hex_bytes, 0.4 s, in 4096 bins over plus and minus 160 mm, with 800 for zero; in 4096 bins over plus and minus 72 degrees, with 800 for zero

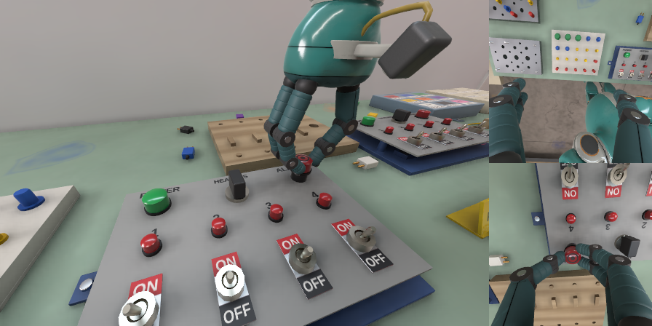R 79 116 193, -3 100 0, -95 -3 -30, 14, tips 0 -15 145, 12 16 146, -12 17 146. L -360 -209 4, 0 100 0, 95 0 30, 126, tips 0 75 145, 12 -74 147, -12 -74 147. Base. Head -18 33. Camera 182, 0 55 84, 100 0 0

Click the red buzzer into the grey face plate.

8057FD8707F17FD802FFF800800800800800800800800800800800800800800800000800800800800800800800800800800800800800800
